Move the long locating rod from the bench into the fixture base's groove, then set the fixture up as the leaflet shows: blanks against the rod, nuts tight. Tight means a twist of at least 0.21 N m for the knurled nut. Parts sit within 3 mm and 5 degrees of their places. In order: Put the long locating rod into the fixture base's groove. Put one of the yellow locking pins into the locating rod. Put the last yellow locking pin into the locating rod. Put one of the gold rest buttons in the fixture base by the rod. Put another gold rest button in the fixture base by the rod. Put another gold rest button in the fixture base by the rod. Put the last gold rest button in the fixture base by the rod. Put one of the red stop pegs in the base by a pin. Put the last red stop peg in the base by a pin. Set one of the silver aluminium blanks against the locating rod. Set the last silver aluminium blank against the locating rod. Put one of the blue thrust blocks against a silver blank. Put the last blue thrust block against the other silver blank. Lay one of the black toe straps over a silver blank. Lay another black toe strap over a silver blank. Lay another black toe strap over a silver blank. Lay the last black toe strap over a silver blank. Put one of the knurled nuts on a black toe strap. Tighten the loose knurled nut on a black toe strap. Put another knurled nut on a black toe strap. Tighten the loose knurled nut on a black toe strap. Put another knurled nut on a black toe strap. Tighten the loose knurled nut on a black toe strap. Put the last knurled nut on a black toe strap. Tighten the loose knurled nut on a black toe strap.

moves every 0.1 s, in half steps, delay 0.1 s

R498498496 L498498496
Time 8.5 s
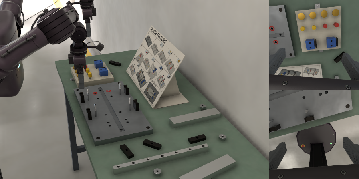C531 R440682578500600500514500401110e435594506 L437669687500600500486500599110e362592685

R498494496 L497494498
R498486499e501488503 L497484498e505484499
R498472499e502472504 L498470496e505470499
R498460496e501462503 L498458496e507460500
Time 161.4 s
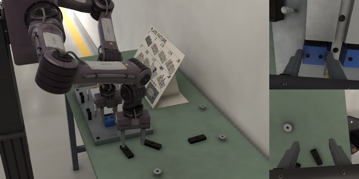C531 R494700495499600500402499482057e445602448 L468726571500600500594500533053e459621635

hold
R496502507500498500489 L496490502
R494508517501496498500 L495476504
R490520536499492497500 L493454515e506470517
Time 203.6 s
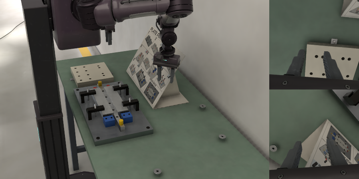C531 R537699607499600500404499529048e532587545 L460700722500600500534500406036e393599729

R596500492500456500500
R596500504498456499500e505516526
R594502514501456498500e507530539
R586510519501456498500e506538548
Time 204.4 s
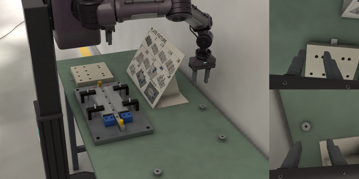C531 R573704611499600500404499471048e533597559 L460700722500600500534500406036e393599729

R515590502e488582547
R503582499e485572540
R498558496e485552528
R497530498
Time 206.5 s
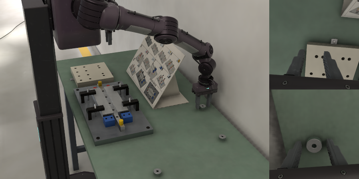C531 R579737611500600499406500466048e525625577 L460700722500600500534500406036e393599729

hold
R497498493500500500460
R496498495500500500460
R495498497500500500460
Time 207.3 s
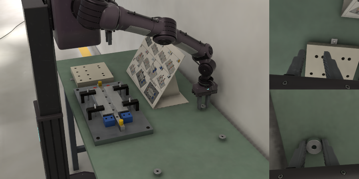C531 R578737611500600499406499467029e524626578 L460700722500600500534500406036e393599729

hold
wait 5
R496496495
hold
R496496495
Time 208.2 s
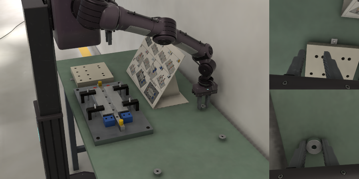C531 R578737611499600499406499467029e524626578 L460700722500600500534500406036e393599729

hold
R496494495
R496482495
R496464495
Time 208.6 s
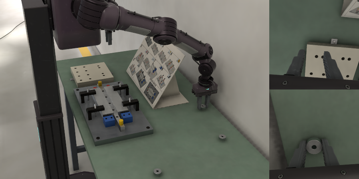C531 R578737611500600499406499467029e525624576 L460700722500600500534500406036e393599729

R496434495
R496410495
R498396496
R495392497
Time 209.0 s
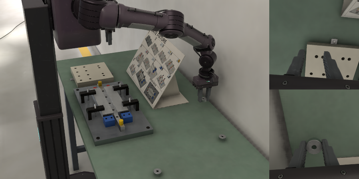C531 R578721611500600500406500467029e532610566 L460700722500600500534500406036e393599729

R497390498
R498394496
R498394496
R498394496
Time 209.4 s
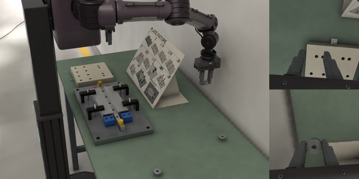C531 R578701611500600500406500467029e533598561 L460700722500600500534500406036e392599729

R494394499
R484396500500498500500
R465410504500490500500
R445430509500482500500e488448488
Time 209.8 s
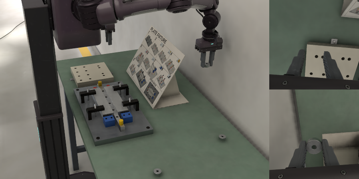C531 R577678612500600500406500466029e532585556 L460700722500600500534500406036e393599729

R425454516500470500500e487454490
R412474519499460502500e489468491
R402490520499456502500
R398498523502458501500
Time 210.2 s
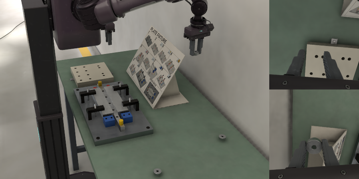C531 R559667616500600499418500443029e529574551 L459700722500600500534500406036e392600729

R398506523502458501500
R399512521499456502500
R399520521499456502500
R401528522502456501500
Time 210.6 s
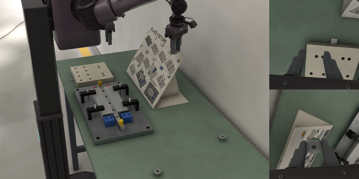C531 R537669621500600499441500419029e529574553 L460700722500600500534500406036e393600729

R403538521502456501500
R409546520500456500500
R413556518500456500500
R417562518500456500500
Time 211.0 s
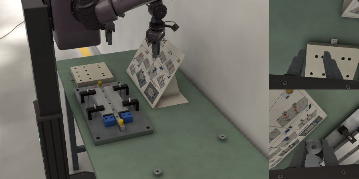C531 R516678627500600500471500404029e529577563 L460700722500600500534500406036e393600729

R421566516500458500500
R421566516502458501500e491532569
R424568515502458501500
R424568515500458500500
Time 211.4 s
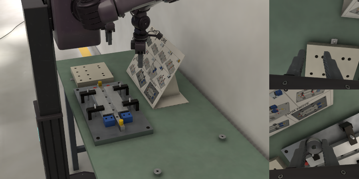C531 R499693631500600500504500400029e528585578 L460700722500600500534500406036e393599729

R425568516500460500500
R432562516502464501500e477556558
R455550508502476501500e486550536 Le503502502
R478536501500488500500
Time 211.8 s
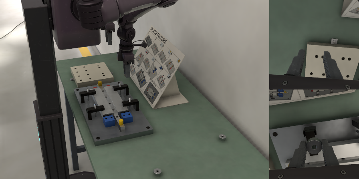C531 R484708635500600499532499405029e523596590 L459700722500600500533499406036e393600729

R495518497
hold
R499498497
hold
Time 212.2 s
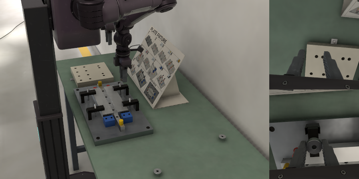C531 R483712635500600499535499406029e523598592 L460700722500600500534500406036e393599729

hold
hold
R501498498
R503498499
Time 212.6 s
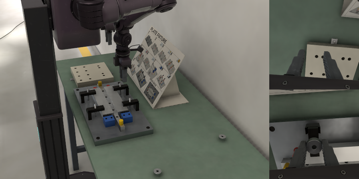C531 R483711635500600499535499406029e523598592 L460700722500600500534500406036e393599729

hold
hold
hold
R490500494
R481500493502500501500
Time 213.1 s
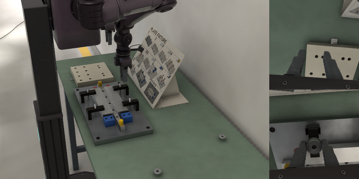C531 R483711635500600499535499406029e523598592 L460700722500600500534500406036e393599729

R477502491
R479502492
R487504495
R495506497
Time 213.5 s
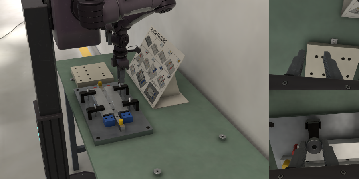C531 R479712634500600500535500406029e522599593 L460700722500600500534500406036e393599729

R499510497
R499514497
R498520496
R499526497
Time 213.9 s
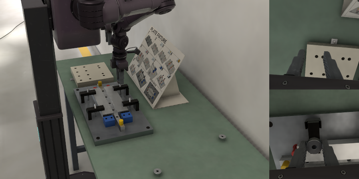C531 R479715634500600500535500406029e522601594 L460700722500600500534500406036e393599729

R499518497
hold
R499500497
hold
R499500497501508498500
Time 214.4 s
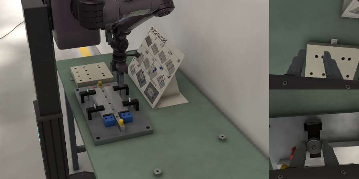C531 R478718634500600500535500406029e521603594 L460700722500600500534500406036e393599729

R499500497501550498500
R499500497500594500500
R499500497500612500500
R499500497500616500500
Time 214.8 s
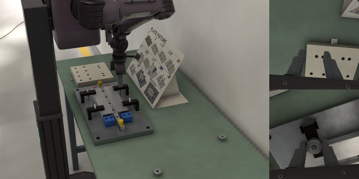C531 R478718634500600500488500401029e523609590 L460700722500600500534500406036e393599729

R499500497500618500500
R499500497500618500500
R499500497500616500500
R499500497500616500500
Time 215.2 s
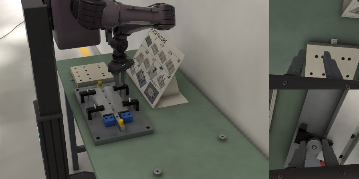C531 R478718634500600500422500438029e524616586 L460700722500600500534500406036e393599729

R499500497500616500500e499526486
R499500497500616500500e499512495
R499500497500616500500e499500502
R499500497500618500500e498506499
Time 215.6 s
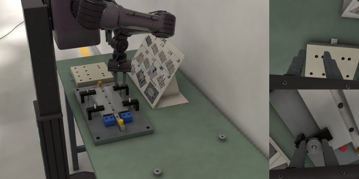C531 R479718634500600500405500531029e524622583 L460700722500600500534500406036e393599729

R498500496500618500500e499500502
R498500496500616500500e500496504
R498498496500616500500e498500503
R498498496500618500500e499500502
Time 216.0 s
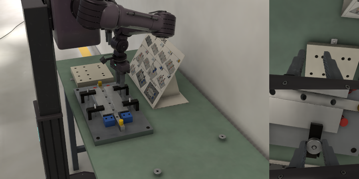C531 R479718634500600500454500589029e524622583 L460700722500600500534500406036e393599729

R498498496500616500500e497506501
R498498496500616500500e501496503
R498498496500616500500e499500502
R498498496500616500500e498500503
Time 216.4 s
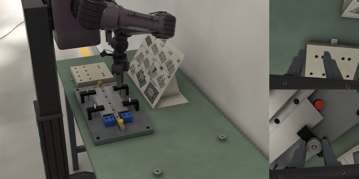C531 R479718634500600500550500587029e524622583 L460700722500600500534500406036e393599729

R499498497500616500500e498506499
R499498497500616500500e499502502
R499498497500618500500e498500503
R499498497500610500500e499500502
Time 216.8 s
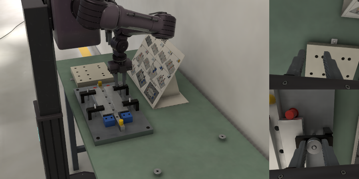C531 R479718634500600500596500527029e524622582 L460700722500600500534500406036e393599729

R499498497500568500500
hold
hold
R499498497500500500500
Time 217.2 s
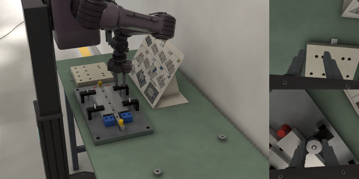C531 R478718634500600500597500475029e524623582 L460700722500600500534500406036e393599729

R499498497500500500510
R499498497500500500509
hold
hold
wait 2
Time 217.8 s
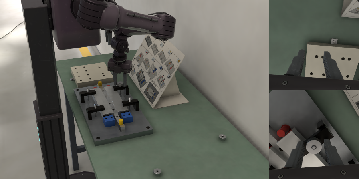C531 R479718634500600500597500475038e524623582 L460700722500600500534500406036e393599729

R498500496500492500500
R497500498500452500500e502480513
R498498499500410500500
R499498497500392500500
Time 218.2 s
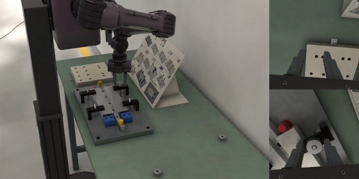C531 R479718634500600500599500510038e524619584 L460700722500600500534500406036e393599729

R499498497500388500500e500458523
R499498497500388500500
R499500497500388500500
R498500496500388500500e491462527
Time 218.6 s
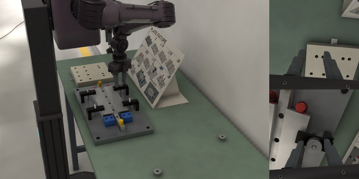C531 R479718634500600499566500575038e523613588 L460700722500600500534500406036e393599729

R499498497500388500500e493472519
R499498497502388501500e499484506
R499498497502386501500e500498500
R499498497500388500500e501504498
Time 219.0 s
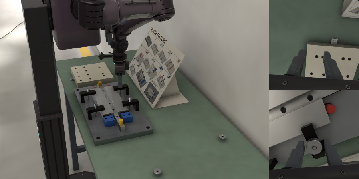C531 R479718634500600500476500597038e523607592 L460700722500600500534500406036e393600729

R499500497500388500500e498498503
R499500497500388500500e499500502
R499498497500388500500e501504498
R499498497500388500500e499500502
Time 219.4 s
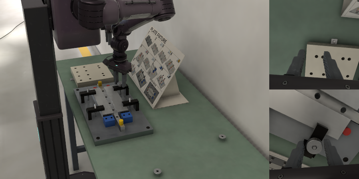C531 R478718634500600499411500546038e522607592 L460700722500600500534500406036e393600729

R499498497502386501500e501498498
R498500499502386501500e499498502
R499500497500388500500e497498505
R499498497501388498500e500502500
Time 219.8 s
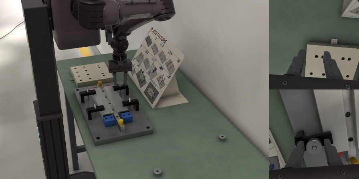C531 R479718634500600500407500462038e522606592 L460700722500600500534500406036e393599729

R497500498500388500500e502506497
R498500496500388500500e501502498
R499498497500396500462e501502498
R499498497500434500500
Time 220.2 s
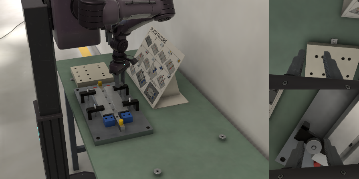C531 R478718634500600500457500410038e522607592 L460700722500600500534500406036e393599729

hold
hold
R499500497500500500500
hold
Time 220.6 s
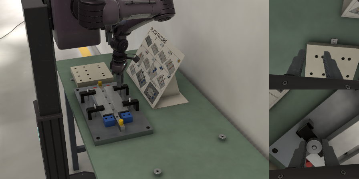C531 R479718634500600500475500403029e522607592 L460700722500600500534500406036e393599729

R499500497500508500500
R499500497500548500500
R499500497500590500500
R499500497500608500500
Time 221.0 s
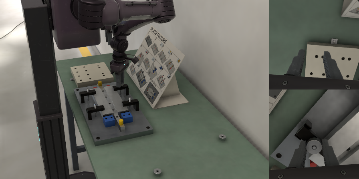C531 R479718634500600500443500418029e523611589 L460700722500600500534500406036e393599729

R499500497500612500500
R499500497500614500500
R499500497500614500500
R499498497500612500500
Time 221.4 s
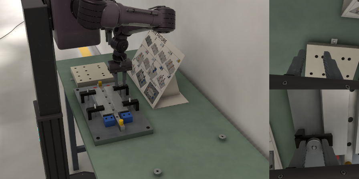C531 R479718634500600500401500489029e524620584 L460700722500600500534500406036e393599729

R499498497500612500500e497518493
R499498497500612500500e498506499
R499498497500612500500e498500503
R499498497500614500500e500496504
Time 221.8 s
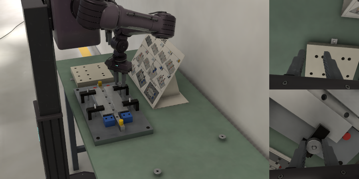C531 R478718634500600500420500560029e524622582 L460700722500600500534500406036e393599729

R499498497500614500500e498500503
R499498497500612500500e500494504
R499498497500612500500e500500500
R499498497500612500500e499500502
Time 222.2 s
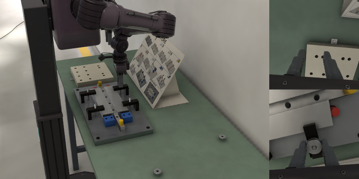C531 R478718634500600500503500600029e524622582 L460700722500600500534500406036e393599729

R499498497500612500500e497504501
R499498497500612500500e498500503
R499498497500614500500e500496504
R499498497500614500500e500496504
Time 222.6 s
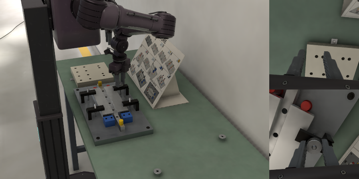C531 R478718634500600500570500571029e524622582 L460700722500600500534500406036e393599729

R499498497500612500500e498506499
R499498497500612500500e498506499
R499498497500606500500
R499498497500566500500e498510496
